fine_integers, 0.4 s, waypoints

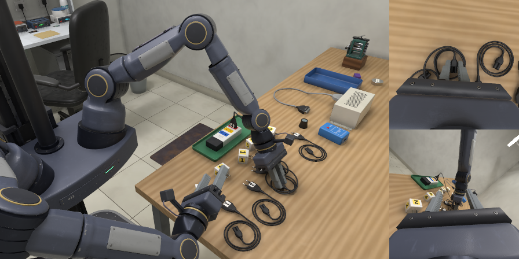R 507 148 167, -21 97 7, 67 9 74, 60. L 623 370 18, 53 -8 -84, -15 -99 0, 18. Camera 778 -319 701, -47 66 -58, 82 58 -1
50674,14768,16679,-4562,-17170,-16963,5962,62295,37007,1830,29665,-2243,8657,1771

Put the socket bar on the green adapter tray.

50689,14775,16669,-4507,-17189,-16999,5962,62203,36442,2030,28295,-6313,8303,43
